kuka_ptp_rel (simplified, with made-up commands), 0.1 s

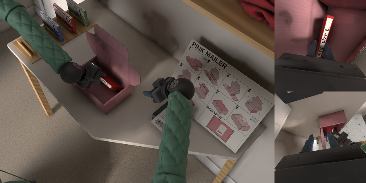R joints 113 49 -113 91 -34 62 -68, 842 -203 174, -5 71 -71, -100 -7 0, 45. L joints 112 32 -113 121 57 -75 11, 756 39 89, 66 5 -75, -75 -5 -66, 25. Torso joints 444. Base. Camera 347 -704 1185, 36 43 -82, 76 -65 0

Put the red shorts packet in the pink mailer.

L: PTP_REL {A1 -0.02, A2 -0.09, A3 0.20, A4 -1.25, A5 4.57, A6 0.64, A7 -2.46}
L: GRIP(54.8)
